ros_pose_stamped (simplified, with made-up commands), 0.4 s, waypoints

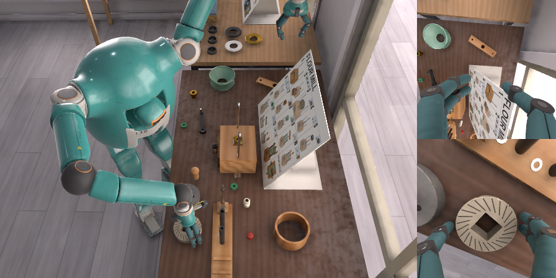R 517 -111 18, 0 0 -100, 99 -16 0, 115, tips 0 -67 145, 12 65 146, -12 65 146. L 264 611 352, 1 1 -100, 63 78 1, 54, tips 0 36 145, 12 -35 146, -12 -35 147. Base. Camera 1019 -359 1221, -50 36 -79, 62 78 -3
right_pose: {position: {x: 0.5171, y: -0.1113, z: 0.0181}, orientation: {x: -0.760, y: -0.650, z: -0.001, w: 0.002}}
right_gripper: {position: 0.1148}
right_thumb: {thumb_x: 0.0000, thumb_y: -0.0666, thumb_z: 0.1450}
right_index: {index_x: 0.0115, index_y: 0.0654, index_z: 0.1464}
right_middle: {middle_x: -0.0115, middle_y: 0.0651, middle_z: 0.1463}
left_pose: {position: {x: 0.2638, y: 0.6109, z: 0.3522}, orientation: {x: 0.335, y: 0.942, z: 0.005, w: 0.005}}
left_gripper: {position: 0.0541}
left_thumb: {thumb_x: 0.0000, thumb_y: 0.0360, thumb_z: 0.1453}
left_index: {index_x: 0.0115, index_y: -0.0351, index_z: 0.1465}
left_middle: {middle_x: -0.0115, middle_y: -0.0353, middle_z: 0.1469}
base: {forward: 0.0000, left: 0.0000, turn_left: 0.000}

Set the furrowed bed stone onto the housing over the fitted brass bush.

right_pose: {position: {x: 0.5169, y: -0.1113, z: 0.0185}, orientation: {x: -0.760, y: -0.650, z: -0.001, w: 0.002}}
right_gripper: {position: 0.0803}
right_thumb: {thumb_x: 0.0000, thumb_y: -0.0483, thumb_z: 0.1465}
right_index: {index_x: 0.0115, index_y: 0.0500, index_z: 0.1479}
right_middle: {middle_x: -0.0115, middle_y: 0.0499, middle_z: 0.1478}
left_pose: {position: {x: 0.2639, y: 0.6109, z: 0.3521}, orientation: {x: 0.334, y: 0.942, z: 0.004, w: 0.005}}
left_gripper: {position: 0.0542}
left_thumb: {thumb_x: 0.0000, thumb_y: 0.0369, thumb_z: 0.1455}
left_index: {index_x: 0.0115, index_y: -0.0348, index_z: 0.1464}
left_middle: {middle_x: -0.0115, middle_y: -0.0353, middle_z: 0.1470}
base: {forward: 0.0001, left: 0.0001, turn_left: 0.000}
